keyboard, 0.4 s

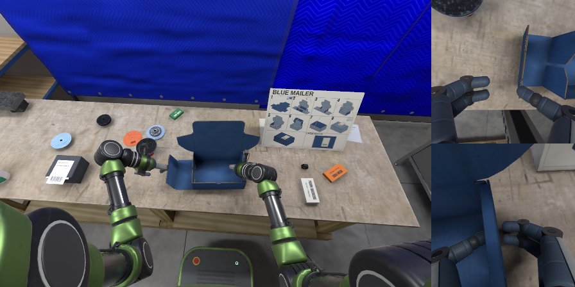R 140 876 435, 14 82 56, 99 -10 -9, 14, tips 0 -24 130, 12 7 130, -12 6 131. L -257 794 363, 15 98 13, 99 -15 -2, 40, tips 0 29 129, 12 -28 131, -12 -28 130. Base. Head 3 57. Camera 1792, 0 84 54, 100 0 0

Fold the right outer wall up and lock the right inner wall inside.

R> x14 thumb 0 16 -9 index 0 -7 -6 middle 0 -8 -6 L> a1
